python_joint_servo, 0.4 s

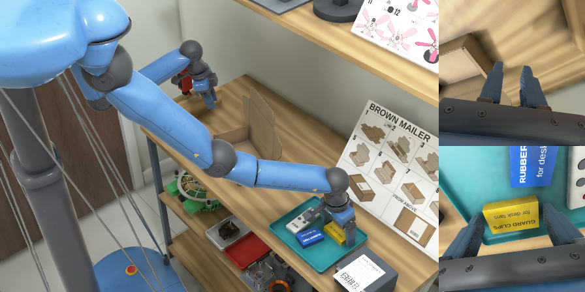R joints 27 33 46 6 -70 -34, 595 -450 29, 17 2 -98, -11 99 0, 90. L joints -9 3 110 -1 -98 -27, 495 156 146, 26 -3 -97, 57 81 13, 28. Torso joints 769. Base. Camera -145 -1256 1282, 32 69 -65, 89 -46 -5
right.servo_j([0.464, 0.575, 0.796, 0.100, -1.225, -0.599])
right.gripper.move(0.090)
left.servo_j([-0.149, 0.048, 1.923, -0.012, -1.710, -0.477])
left.gripper.move(0.028)
torso.move(0.769)
base.move(0.000, 0.000, 0.000)

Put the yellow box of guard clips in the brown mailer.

right.servo_j([0.464, 0.595, 0.728, 0.101, -1.177, -0.604])
right.gripper.move(0.085)
left.servo_j([-0.149, 0.048, 1.922, -0.012, -1.710, -0.477])
